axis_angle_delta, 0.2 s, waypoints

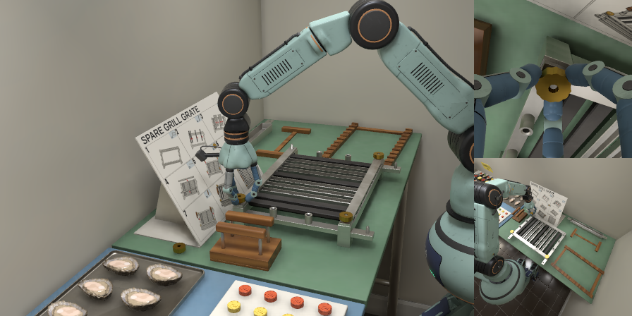R 524 23 80, -1 0 -100, -40 -92 0, 23, tips 0 -19 146, 17 11 146, -17 10 147. Base. Camera 328 1188 664, 16 -91 -38, -99 -15 -4

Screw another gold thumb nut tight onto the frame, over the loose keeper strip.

position: 0.0 0.0 0.1; rotation: 0.00 0.00 -1.00 27.5; gripper: 0.9; thumb: 0.0 1.4 -0.7; index: -1.7 -1.0 -0.9; middle: 1.8 -1.2 -1.0
base: 0.0 0.0 0.0
